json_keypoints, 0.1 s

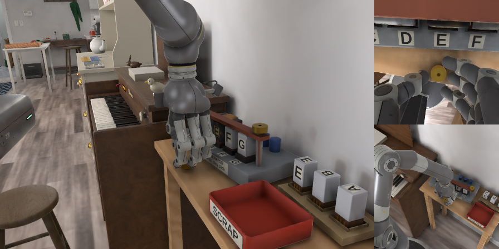R 515 21 837, 0 0 -100, 33 -94 0, 32, tips 0 -25 176, 30 17 176, 0 30 179, -30 19 176. Camera 436 -642 1130, 12 94 -32, 99 -14 -4
{"arm": {"points": [515.0, 20.8, 956.7, 506.0, 45.1, 836.7, 523.2, -3.5, 836.7], "thumb": [0.0, -25.1, 175.7], "index": [30.3, 17.4, 176.3], "middle": [0.0, 29.8, 179.0], "ring": [-30.3, 19.0, 176.3]}}

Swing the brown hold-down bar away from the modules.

{"arm": {"points": [515.1, 20.7, 962.5, 501.1, 59.0, 842.5, 528.3, -17.6, 842.5], "thumb": [0.0, -42.5, 175.8], "index": [30.3, 39.4, 178.2], "middle": [0.0, 42.6, 178.1], "ring": [-30.3, 39.5, 177.8]}}
